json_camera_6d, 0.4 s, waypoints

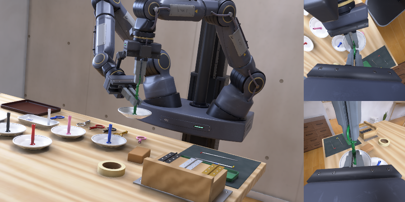R -51 1 1346, 53 58 -62, -78 3 -63, 9. L -42 -68 1331, -12 97 20, 94 5 34, 4. Camera 1223, 12 -97 -21
{"right": {"position": [-0.051, 0.001, 1.346], "rotation": [0.343, -0.812, -0.471, -0.779, 0.034, -0.626], "gripper": 0.009}, "left": {"position": [-0.042, -0.068, 1.331], "rotation": [-0.317, -0.227, 0.921, 0.941, 0.048, 0.336], "gripper": 0.004}}

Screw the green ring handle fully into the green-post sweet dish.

{"right": {"position": [-0.051, 0.000, 1.345], "rotation": [0.342, -0.812, -0.473, -0.779, 0.036, -0.625], "gripper": 0.000}, "left": {"position": [-0.042, -0.067, 1.331], "rotation": [0.570, -0.103, 0.815, 0.813, 0.214, -0.541], "gripper": 0.000}}
